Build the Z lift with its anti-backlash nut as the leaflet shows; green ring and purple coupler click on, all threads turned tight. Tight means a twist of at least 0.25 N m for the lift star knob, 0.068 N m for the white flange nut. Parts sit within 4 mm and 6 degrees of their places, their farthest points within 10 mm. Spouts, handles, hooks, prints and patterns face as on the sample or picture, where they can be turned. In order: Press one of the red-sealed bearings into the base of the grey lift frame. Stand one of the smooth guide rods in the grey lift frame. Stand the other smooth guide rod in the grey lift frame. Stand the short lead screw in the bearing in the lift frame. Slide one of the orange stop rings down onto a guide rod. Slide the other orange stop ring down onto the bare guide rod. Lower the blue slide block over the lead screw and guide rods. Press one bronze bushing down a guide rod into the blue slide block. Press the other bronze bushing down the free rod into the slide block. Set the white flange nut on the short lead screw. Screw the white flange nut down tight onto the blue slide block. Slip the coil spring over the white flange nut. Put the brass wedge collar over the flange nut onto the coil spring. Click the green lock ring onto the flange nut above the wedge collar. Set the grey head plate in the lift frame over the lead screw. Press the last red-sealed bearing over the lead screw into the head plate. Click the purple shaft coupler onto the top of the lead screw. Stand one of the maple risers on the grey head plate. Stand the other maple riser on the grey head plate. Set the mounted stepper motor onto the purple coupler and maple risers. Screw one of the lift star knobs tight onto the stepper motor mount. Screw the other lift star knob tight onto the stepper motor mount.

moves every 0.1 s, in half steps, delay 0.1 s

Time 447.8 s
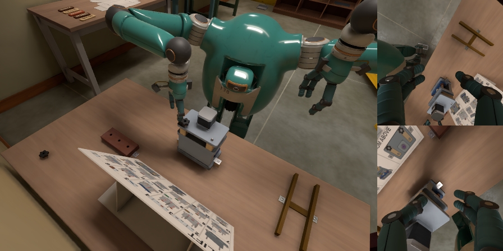C549 R499624372500600500474500596051t500467645i512535647m488535647e446567425 L600589355500600500487500401059t500539645i512462646m488462646e670555358

R509500507t500497500
R511500507
R511500507t500497500
R512500504
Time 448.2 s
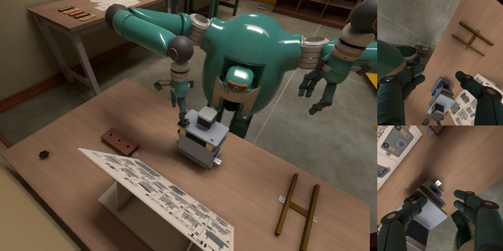C549 R501624374500600500474500596052t500465645i512535647m488535647e446566425 L600589355500600500487500401059t500539645i512462646m488462646e670555358

R511500502t500497500
R513500500
R513500500t500496501
R512500498
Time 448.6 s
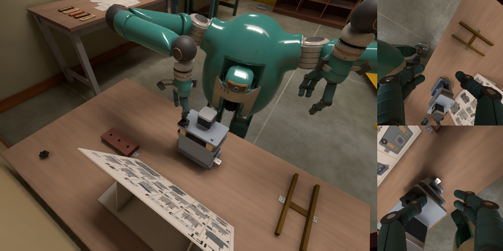C549 R504624375500600500473500596052t500465645i512535647m488535647e447566424 L600589355500600500487500401059t500539645i512462646m488462646e670555358

R511500496t500495501
R511500494
R510500492
R509500490
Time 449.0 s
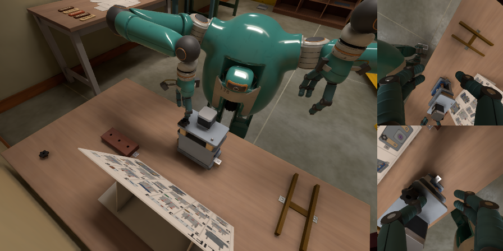C549 R506624375500600500473500596053t500465646i512535647m488535647e448566422 L600589355500600500487500401059t500539645i512462646m488462646e670555358

R508500488t500495500
R506500487
R505500485
R503500484t500494500
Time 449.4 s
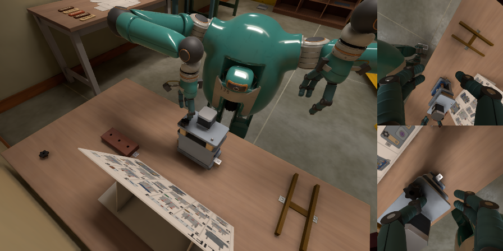C549 R509624373500600500473500596053t500465645i512535647m488535647e450566419 L600589355500600500487500401059t500539645i512462646m488462646e670555358

R501500485
R499500485
R498500484
R496500484t500497501
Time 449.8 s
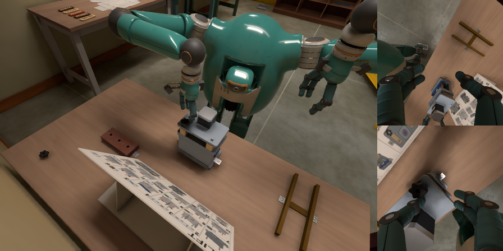C549 R510624371500600500472500596056t500462645i512535647m488535647e451566417 L600589355500600500487500401059t500539645i512462646m488462646e670555358

R494500485
R493500486t500499501
R493500486t500501500
R493502488
